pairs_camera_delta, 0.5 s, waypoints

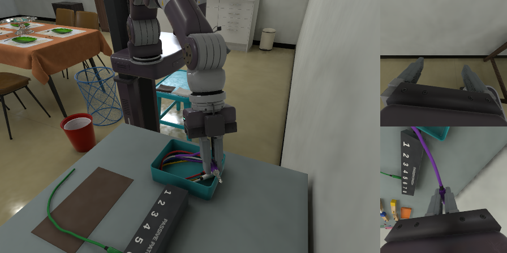R 46 81 456, 9 96 27, 98 -14 15, 12. L 220 -460 1400, 71 70 8, -51 59 -62, 94. Base. Camera 559, 0 -81 -59

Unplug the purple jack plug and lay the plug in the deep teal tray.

R: position x=+30 y=+19 z=+110 rotation rx=+5.1 ry=-22.5 rz=-22.6 grip=-12 | L: position x=+0 y=+0 z=+0 rotation rx=+0.0 ry=+0.1 rz=-0.1 | base forward=+0 left=+0 turn_left=+0.0
